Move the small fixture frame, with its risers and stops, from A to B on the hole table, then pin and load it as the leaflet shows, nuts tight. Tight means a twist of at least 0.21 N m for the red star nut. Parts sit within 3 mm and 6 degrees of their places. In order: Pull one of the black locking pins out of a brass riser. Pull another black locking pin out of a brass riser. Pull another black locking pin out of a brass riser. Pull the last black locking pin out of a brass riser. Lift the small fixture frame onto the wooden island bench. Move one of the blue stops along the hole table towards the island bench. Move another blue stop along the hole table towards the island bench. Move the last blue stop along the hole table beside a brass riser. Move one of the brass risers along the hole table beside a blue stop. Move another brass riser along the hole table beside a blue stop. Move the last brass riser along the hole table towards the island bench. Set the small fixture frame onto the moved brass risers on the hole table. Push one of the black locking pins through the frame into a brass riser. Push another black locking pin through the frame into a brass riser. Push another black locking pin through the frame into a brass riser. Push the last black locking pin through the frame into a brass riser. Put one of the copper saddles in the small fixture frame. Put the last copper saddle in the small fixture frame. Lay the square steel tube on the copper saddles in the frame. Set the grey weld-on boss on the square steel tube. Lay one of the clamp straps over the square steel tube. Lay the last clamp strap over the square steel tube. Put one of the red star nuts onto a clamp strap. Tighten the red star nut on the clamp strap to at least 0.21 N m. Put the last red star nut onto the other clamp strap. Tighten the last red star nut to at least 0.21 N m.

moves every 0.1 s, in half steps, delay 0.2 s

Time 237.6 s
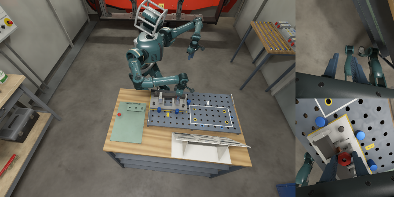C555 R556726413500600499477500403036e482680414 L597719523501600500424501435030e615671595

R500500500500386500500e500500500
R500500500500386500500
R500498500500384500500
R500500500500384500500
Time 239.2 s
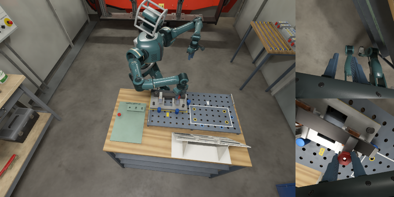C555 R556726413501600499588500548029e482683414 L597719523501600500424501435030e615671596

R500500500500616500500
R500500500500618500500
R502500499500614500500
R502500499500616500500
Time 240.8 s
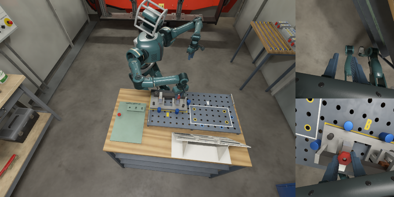C555 R556726414500600499404500471029e482679415 L597719523501600500424501435030e615671596

R502502496499616498500
R500502497499618498500
R500502497499616498500e498490501
R499502496500610500500
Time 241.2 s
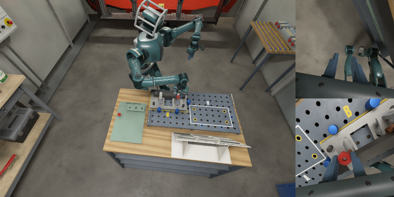C555 R556726414500600500414500551029e482678415 L597719523501600500424501435030e615671596

R500502497500568500500
R500502497500528500500
hold
hold
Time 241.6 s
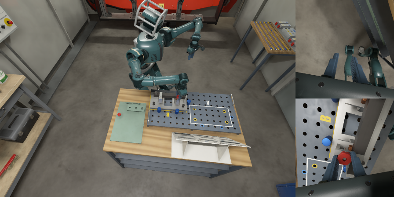C555 R557726414500600500468500595029e482676415 L597719523501600500424501435030e615671596

R499502498500454500510
R499502498499408498507
R500502497500386500500
R500500500500384500500
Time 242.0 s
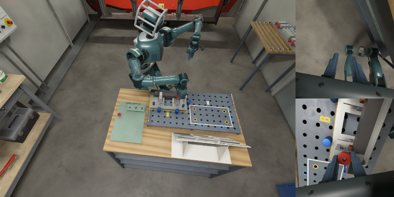C555 R557726414500600500459500591029e482676415 L597719523501600500424501435030e615671595

R500498500500386500500e500500500
R500500500499384498500
R500500500499384498500
R500500500500384500500
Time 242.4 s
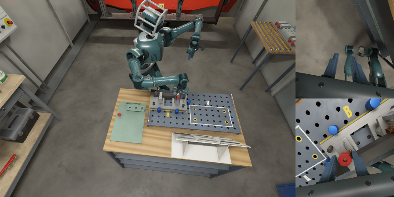C555 R556726413500600500406500533036e482678415 L597719523501600500424501435030e615671595

R500500500500386500500
R500500500500386500500
R500500500500386500500
R500500500500384500500e503500500
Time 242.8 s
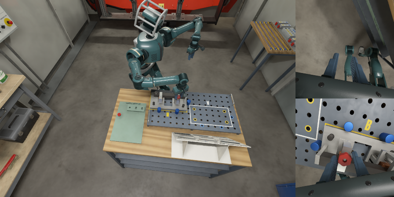C555 R556726413501600499412500452036e482679415 L597719523501600500424501435030e615671595

R500500500500386500500
R500500500500386500500
R500500500500384500500
R500500500500384500500
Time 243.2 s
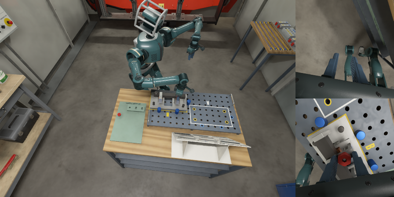C555 R556726413500600500475500403036e482680414 L597719523501600500424501435030e615671595

R500500500500384500500
R500500500500384500500e500500500
R500500500500384500500
R500500500500386500500
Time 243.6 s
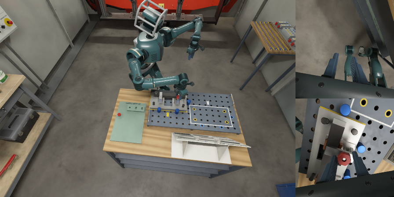C555 R556726413500600499555499416036e482682414 L597719523501600500424501435030e615671595

R500500500500384500500
R500500500500386500500
R500500500500386500500
R500500500500386500500e500500500
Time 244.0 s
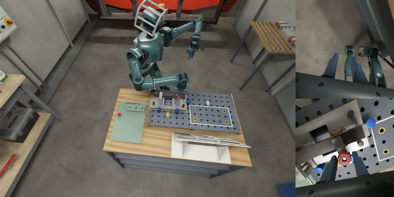C555 R556726413500600499599500484036e483682414 L597719523501600500424501435030e615671595

R500500500500386500500
R500500500500384500500
R500500500500386500500
R500500500500400500464
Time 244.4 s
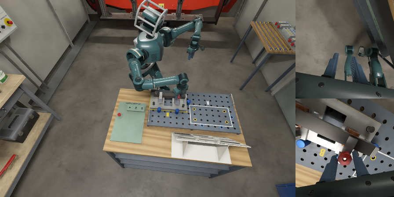C555 R556726413501600499572500569036e483683414 L597719523501600500424501435030e615671596

R500500500500478500500
R500500500500560500500e498490501
R500500497500606500500
R499500498500618500500
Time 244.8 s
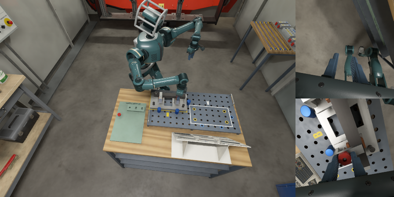C555 R556726413501600500532500595029e483684414 L597719523501600500424501435030e615671596

R499500498500618500500
R500500500500616500500
R502500499500614500500
R502500499500614500500
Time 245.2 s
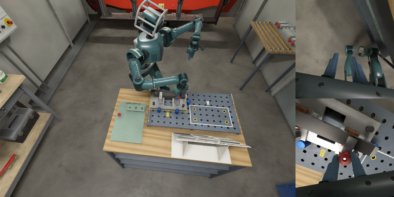C555 R556726413501600499590500543028e482682414 L597719523501600500424501435030e615671595

R502500499500616500500
R502500499500618500500
R502500499500616500500e498488501
R502500499500616500500
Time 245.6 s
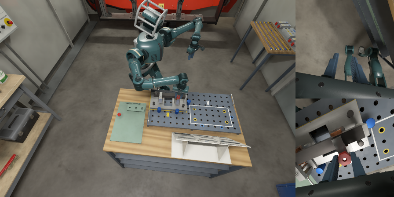C555 R556726413501600499593499463028e482682414 L597719523501600500424501435030e615671595

R502500499500616500500
R502500499500618500500
R502500499500616500500
R502500499500618500500
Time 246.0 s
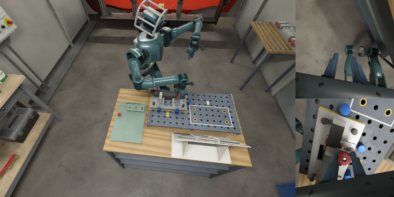C555 R556726413500600499535499406028e482681414 L597719523501600500424501435030e615671595

R502500499500616500500
R502500499500616500500
R503500497500618500500
R502500496500616500500e498492501
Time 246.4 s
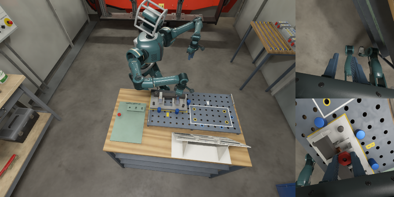C555 R556726414500600499454499411028e482680414 L597719523501600500424501435030e615671595

R502500496499618498500
R500500497499616498500
R500500497499616498500
R500500497499616498500e498490501
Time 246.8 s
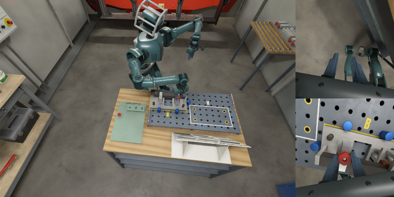C555 R556726414500600499403500475028e482679415 L597719523501600500424501435030e615671596

R500502497499618498500
R500502497500610500500
R500502497500572500500
R500502497500532500500
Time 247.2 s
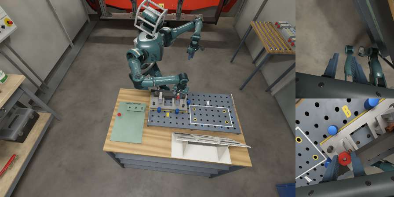C555 R556726414500600499416501554028e482678415 L597719523501600500424501435030e615671595

hold
hold
R502500499500502500514
hold
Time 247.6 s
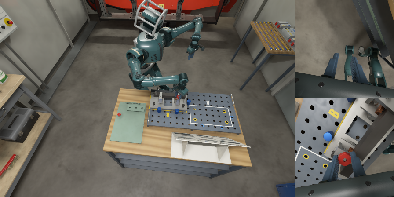C555 R556726413500600499436501577028e482677415 L597719523501600500424501435030e615671595

R500500500500502500500
hold
R500496500
R494478500500496500500
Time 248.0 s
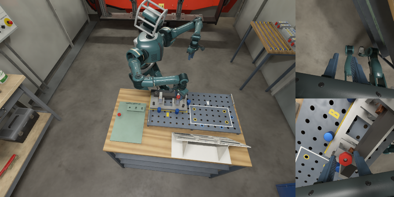C555 R556726413500600499437501578042e482677415 L597719523501600500424501435030e615671595

R483458499500490500500
R452454494500476500500
R419466489500462500500
R396484484500450500500
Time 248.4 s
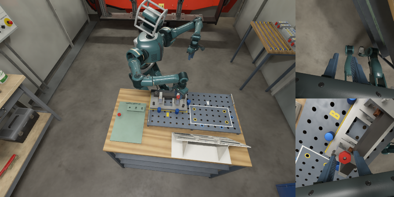C555 R555722413500600499435501576042e481676415 L597719523501600500424501435030e615671595

R391500484500446500500
R389512485500446500500
R388518484501446502500e390522513
R388522484501446502500
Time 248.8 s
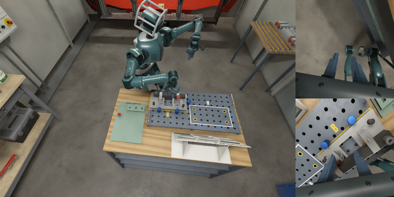C555 R536718410501600499414501551042e462677414 L597719523501600500424501435030e615671596

R392524485501446502500
R390528487498446501500
R389530485498446501503
R392530485501448502500
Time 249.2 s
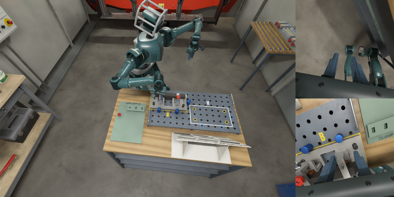C555 R513722407501600500401501515042e440683418 L597719523501600500424500435030e615671596

R392530485501446502500
R393532484500446500500
R393532484498448501500
R393534484498448501500
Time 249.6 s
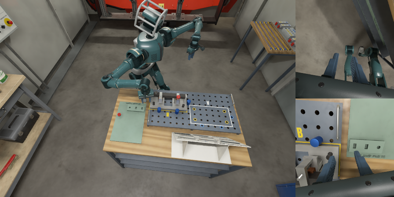C555 R487729404501600500404501472045e416692431 L597719523501600500424500435030e615671596

R395536485501448502500e444532567
R395538485501448502500
R396540484500448500500
R395542485498448501500
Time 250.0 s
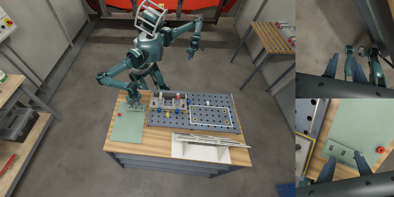C555 R467736402500600500418500442045e406697442 L597719523501600500424500435030e615671596

R398548486498448501500e469516562
R406554486500452500500e476516552
R417558487500458500500e484514540
R442554492498472501500
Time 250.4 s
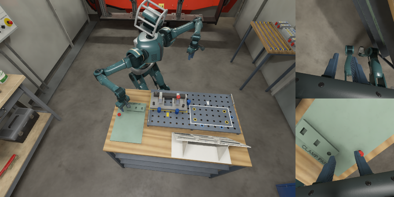C555 R445745399500600500444500417045e398701456 L597719523501600500424501435030e615671596

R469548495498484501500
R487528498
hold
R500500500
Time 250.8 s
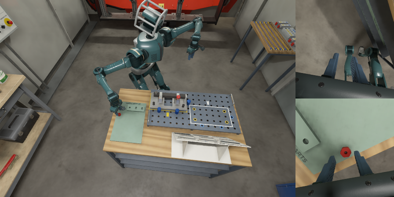C555 R432757397500600500464500407045e395703462 L597719523501600500424501435030e615671596

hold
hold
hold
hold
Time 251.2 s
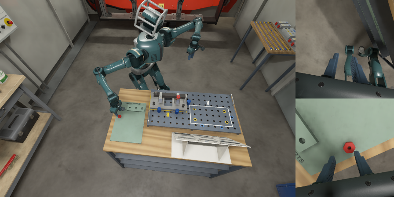C555 R432757397500600499464499407045e395702462 L597719523501600500424501435030e615671595

R505494490500472500500
R507490481500442500500
R509486474500422500500e509494477
R508486472500416500500e512500474
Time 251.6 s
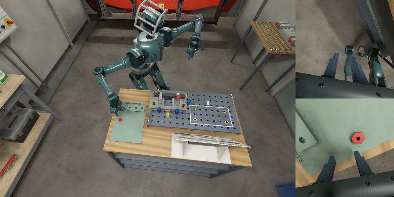C555 R432757397500600499471499404045e396702462 L597719523501600500424501435030e615671595

R508486472500416500500
R508488472500414500500
R509494471500412500500e512488474
R510500472500416500500e515496471
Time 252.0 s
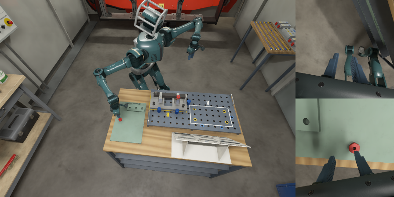C555 R434754391500600499528499404045e398701456 L597719523501600500424501435030e615671595

R506516479500434500500
R504528486500456500500
R502522493498480501500
hold
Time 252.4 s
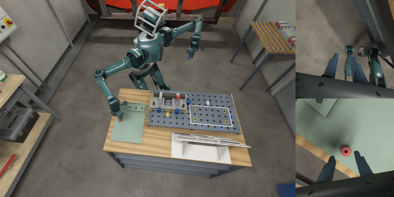C555 R436754385500600500576500434045e400699451 L597719523501600500424501435030e615671596

R498500501500500500500
hold
R500500500
R500502500
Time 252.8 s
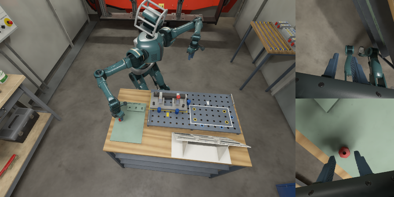C555 R436757385500600499581500442045e401699451 L597719523501600500424501435030e615671596

R501516502
R501532502
R502538499
R502534499
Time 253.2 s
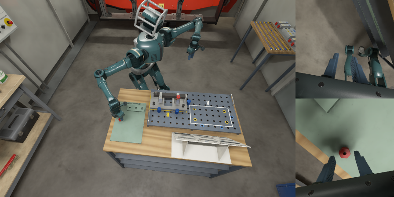C555 R436758385500600500581500441045e401698451 L597719523501600500424501435030e615671595

R500522500
hold
hold
R500498500500500500460
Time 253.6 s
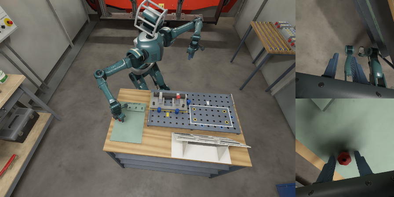C555 R436765385500600500581500441045e401698450 L597719523501600500424501435030e615671595

R500500500500500500460
R500500500500500500460
R500500500500500500465
hold
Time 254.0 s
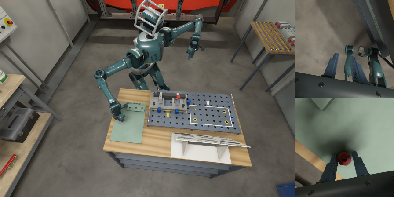C555 R436765385500600500581500441031e401698450 L597719523501600500424501435030e615671595

hold
R501496502
R508478503500496500500e498506504
R521458509500490500500e498508504
R547446518500480500500
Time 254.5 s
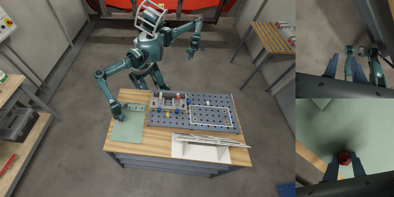C555 R436765385500600500581500441028e401698450 L597719523501600500424501435030e615671595

R569440528500470500500
R584440533500462500500
R585444534501462502500
R585448534501462502500
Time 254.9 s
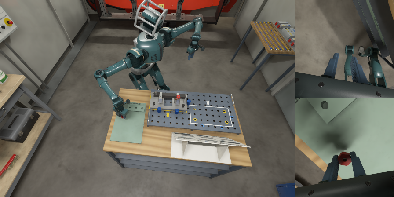C555 R445755388500600499588500453028e401698449 L597719523501600500424501435030e615671595

R587450533502462499500
R587452533502462499500
R588452535502462499500
R588452535500462500500
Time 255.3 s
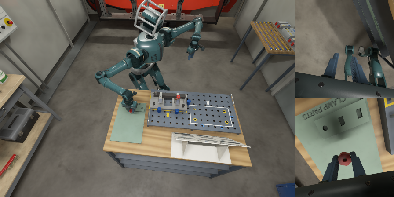C555 R463743395500600499598500479028e406696443 L597719523501600500424501435030e615671595

R588452535500460500500
R587454533500462500500
R585456534502462499500
R587456533502462499500
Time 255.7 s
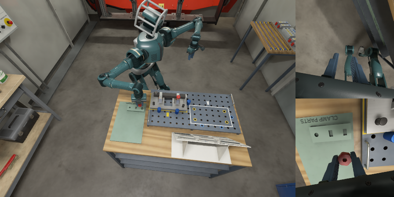C555 R481733402500600499600500507028e415693433 L597719523501600500424501435030e615671595

R587458533500462500500e574466457
R587460533500462500500
R585460534500462500500
R583468534502464499500
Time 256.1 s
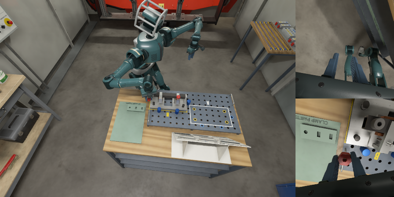C555 R502723410500600499593500537028e433685421 L597719523501600500424501435030e615671595

R577476531502466499500
R557494522500474500500
R535512512499484498500
R514524504
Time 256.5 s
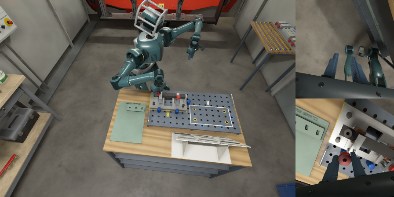C555 R517717416500600500582500557028e445681416 L597719523501600500424501435030e615671595

R504528502
R500518500
R500506500
hold
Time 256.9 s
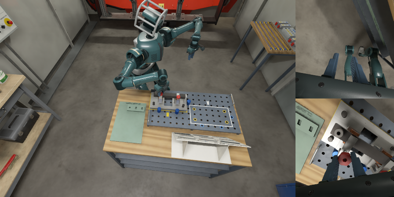C555 R522721417501600499578500563028e448681415 L597719523501600500424501435030e615671595

hold
R500504500
R500506500
R498508501
hold
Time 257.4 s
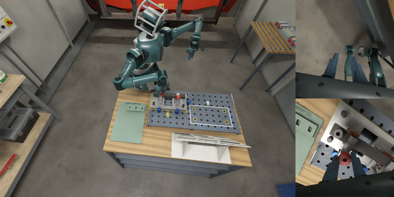C555 R522722417501600499578500563028e448682415 L597719523501600500424501435030e615671595

R500504500
R502504499
R500504500
R500502500
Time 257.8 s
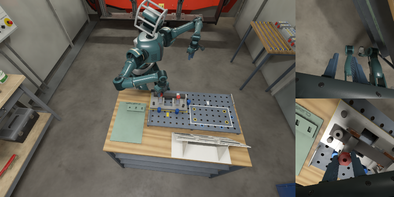C555 R522723417501600499578500563028e448682415 L597719523501600500424501435030e615671595

hold
hold
R500506500
R500512500
R500512500
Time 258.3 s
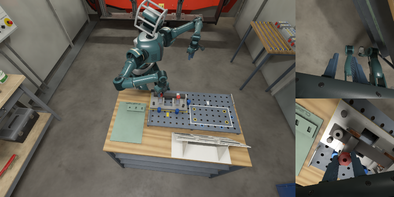C555 R522724417501600499578500563028e448682415 L597719523501600500424501435030e615671595

hold
hold
R500502500500542500500e498492501
R500502500500586500500
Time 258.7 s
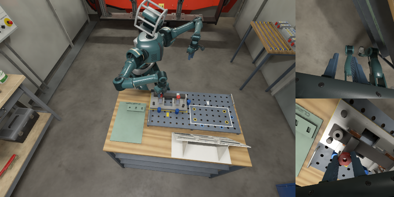C555 R522725417501600499578500563028e448683415 L597719523501600500424501435030e615671595

R500502500500606500500
R500502500500608500500
R500502500500608500500
R500502500500610500500e498494501
